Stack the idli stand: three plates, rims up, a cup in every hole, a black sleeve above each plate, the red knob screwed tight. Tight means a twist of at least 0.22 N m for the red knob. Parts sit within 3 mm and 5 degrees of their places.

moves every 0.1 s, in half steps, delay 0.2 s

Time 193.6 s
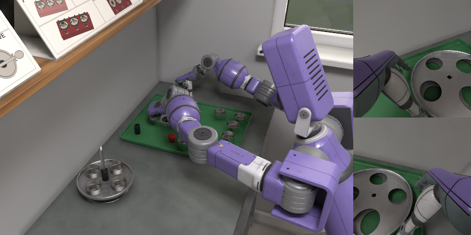C534 R502730621483594470415501552072t515488623i515605624m506544574r490540566e592700583 L482730580514594531593499464072t515512623i515394623m506456574r490460566e518686482

R494506488 L507506513
R493502487 L509500515
R493502487 L507500513
R493502487 L506502512
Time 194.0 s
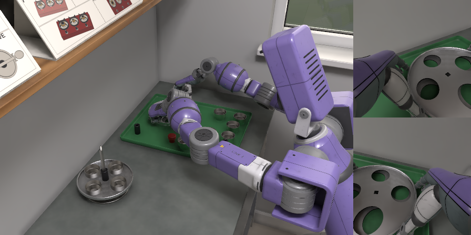C534 R501731619482594470415501553072t514487623i514605624m506544574r490540566e592702583 L483731582514594531593499464072t515512623i515394623m506456574r490460566e520687485

R493502489t502501500 L507504511
R493502489t503501501i504499501 Lt503499501
L507502508t504498501i503502501
Rt504502501 Lt505497501i504503502
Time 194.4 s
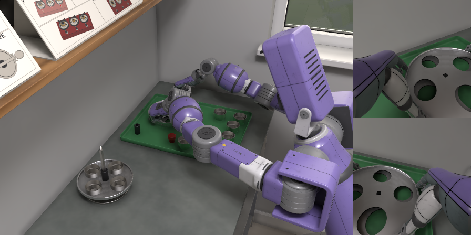C534 R501731618482594471415501553074t512487622i512607623m506544574r490540566e592703583 L483731583513594531593499464075t512514622i513392623m506456574r490460566e522687486

Rt505503501i506497502
Ri506496502 Lt506496502i505505502
Rt505503501 Lt506495502
Rt505503501i506495502 L508500506t506495503i506505503
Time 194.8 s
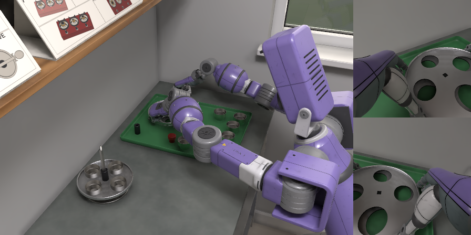C534 R501731618482594471415501553074t513487622i513608622m506544574r490540566e592703583 L483732583513594531594499465076t513515622i513392623m506456574r490460566e522687487

R495490491i506494503 L508490506t506494502
R495476491t506503501 L509476507t506493502i506505502
R495456491t506503501i507493503 L509456507t507493503i506506503
R494440488i507491504 L508440503t507493503
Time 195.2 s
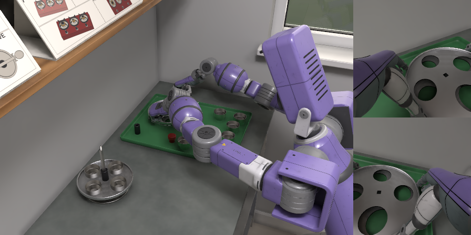C534 R501730618482594471416501554074t514488622i514609622m506544574r490540566e592702583 L482730583513594531594499465075t514515622i514392623m506456574r490460566e522686487

R488430473500498500500 L500430490503504500500t507493503i506507503e485460483
R479426453i506491504 L490426474503506500500t507493502i505508503
R466432427500500500500t506504501i506490504 L475432450502508501500t507492502i505509503
R458444408498502499500 L466444433500508500500
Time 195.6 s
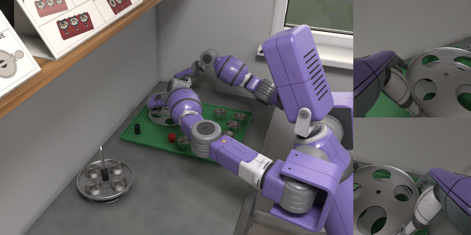C534 R499714614482594471416500555074t515487622i515608623m506544574r490540566e590697583 L480715578513594531593499464075t515514622i515392623m506456574r490460566e518679483

R453444397497504500500i506490504e474486487 L460444421501510498500i505509504
R453444395499504502500t505504501i505489504e471482485 L460444418501512498500t507491503
R456446394499504502500 L462446422501510498500i505510504
R456448397497502500500i505489504 L461446424501510498500i505511504e475478432
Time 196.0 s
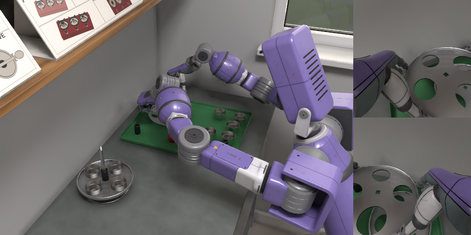C534 R491705597481594472419501559073t515488622i516608623m506544574r490540566e586694581 L471705562515594530591499460074t515513622i515392623m506456574r490460566e508675466

R455446396498502499500i505488504 L460446421500510500500t507491503
R455446396500504500500 L462446422500510500500i505511504
R453446395499504502500 L462448422501512498500i505511504
R455450396499504502500i504487504 L462450422503512500500t507490503
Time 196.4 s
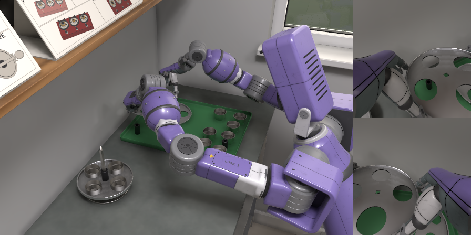C534 R483694578480594473422501563073t515488622i516607623m506544574r490540566e576688575 L461694544516594530589499455074t515514622i515393623m506456574r490460566e503671452

R454456393500502500500 L460456421502510501500i505512504
R452464389499502502500 L459464417500510500500t506489503e496486454
R449478387499502502500t507504500e451468436 L458478411i505512504e497490449
R448490385i505486504e453468433 L458488408500506500500
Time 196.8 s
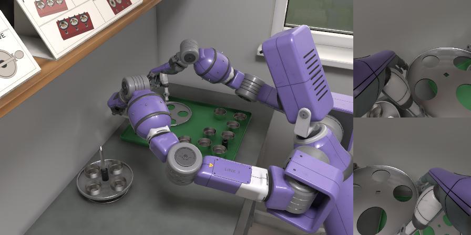C534 R475685558478594474425501566073t514488622i515607623m506544574r490540566e566682564 L451685525518594529587499451074t516514623i515393623m506456574r490460566e502669440

R448496388 L459498412500506500500i505513504
R448504385499498502500t504504501e456472423 L458504411500506500500
R450504389499500502500t504505501 L458504414t506489503i505514504
R453502395t500506501 L463504420502506501500
